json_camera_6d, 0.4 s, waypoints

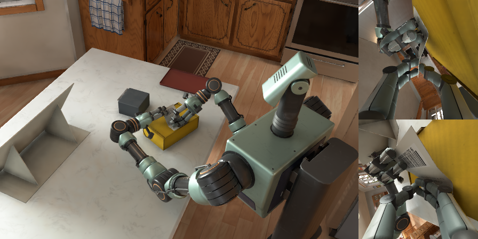R -24 13 1557, -74 67 4, 44 44 78, 0, tips 0 -6 144, 12 1 146, -12 1 146. L -67 -34 1567, 75 -36 56, -46 32 83, 0, tips 0 8 145, 12 -4 146, -12 -5 145. Base. Camera 2073, 4 -74 -67
{"right": {"position": [-0.024, 0.013, 1.557], "rotation": [-0.508, -0.599, 0.618, 0.441, 0.435, 0.785], "gripper": 0.000, "thumb": [0.000, -0.006, 0.144], "index": [0.012, 0.001, 0.146], "middle": [-0.012, 0.001, 0.146]}, "left": {"position": [-0.067, -0.034, 1.567], "rotation": [0.472, 0.879, -0.074, -0.464, 0.318, 0.827], "gripper": 0.000, "thumb": [0.000, 0.008, 0.145], "index": [0.012, -0.004, 0.146], "middle": [-0.012, -0.005, 0.145]}, "base": [0.000, 0.000, 0.000]}

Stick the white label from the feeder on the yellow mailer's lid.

{"right": {"position": [-0.024, 0.019, 1.562], "rotation": [-0.508, -0.596, 0.622, 0.444, 0.438, 0.782], "gripper": 0.000, "thumb": [0.000, -0.006, 0.144], "index": [0.012, 0.002, 0.146], "middle": [-0.012, 0.001, 0.146]}, "left": {"position": [-0.067, -0.034, 1.568], "rotation": [0.472, 0.878, -0.074, -0.463, 0.319, 0.827], "gripper": 0.000, "thumb": [0.000, -0.006, 0.138], "index": [0.012, 0.007, 0.141], "middle": [-0.012, 0.007, 0.140]}, "base": [0.000, 0.000, 0.000]}
